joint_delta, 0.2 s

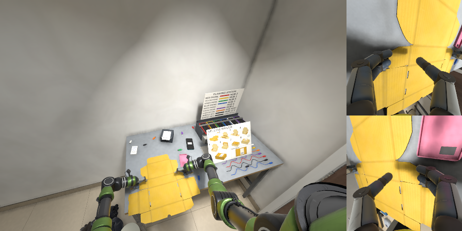R joints 17 22 48 69 -92 57, 588 -187 859, 19 50 -85, 4 -86 -50, 52, tips 0 -34 145, 12 33 146, -12 36 147. L joints 7 13 62 72 -80 67, 576 108 860, 22 -47 -85, 5 -87 49, 52, tips 0 34 145, 12 -33 146, -12 -36 147. Torso joints 755. Base. Head -13 37. Camera 120 -20 1775, 78 -18 -60, -22 -98 0

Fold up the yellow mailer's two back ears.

R498491528503495518498t500500500i500500500m500496500 L498496519500497515498t500500500i500500500m500506500 B500500500
